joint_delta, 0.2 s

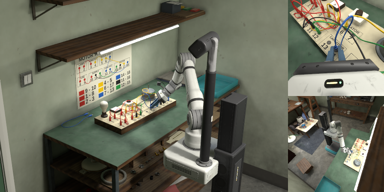R joints 44 48 92 58 59 -132, 595 -286 75, 49 54 -69, 74 -67 0, 12. Torso joints 522. Base. Camera -1007 1899 1337, 56 -73 -40, -79 -61 1

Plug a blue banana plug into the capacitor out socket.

R499502499498497502488 B500500500
